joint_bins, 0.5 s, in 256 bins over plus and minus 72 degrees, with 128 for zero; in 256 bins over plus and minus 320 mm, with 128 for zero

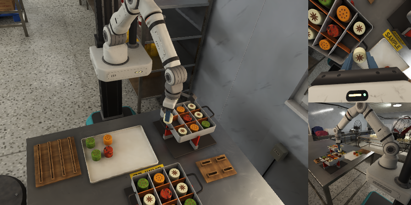R joints -10 37 91 0 51 -39, 638 102 181, 1 0 -100, 75 -66 1, 39. Torso joints 539. Base. Camera 1299 -291 933, -67 32 -67, 36 93 8

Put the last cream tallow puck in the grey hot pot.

120 130 128 128 126 136 2 128 128 128 128
